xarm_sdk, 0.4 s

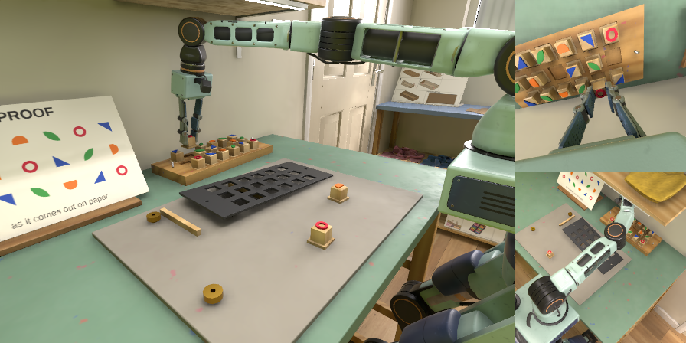R 747 178 89, 21 1 -98, -6 100 0, 25. Base. Camera 27 672 301, 63 -69 -36, -74 -67 0
arm.set_servo_cartesian([747.2, 178.3, 88.9, 179.9, 11.9, -176.7])
arm.set_gripper_position(152)
base.move(0.0, 0.0, 0.0)

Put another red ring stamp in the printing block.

arm.set_servo_cartesian([748.5, 178.1, 71.6, 180.0, 12.1, -176.6])
arm.set_gripper_position(85)
base.move(0.1, -0.1, 0.0)
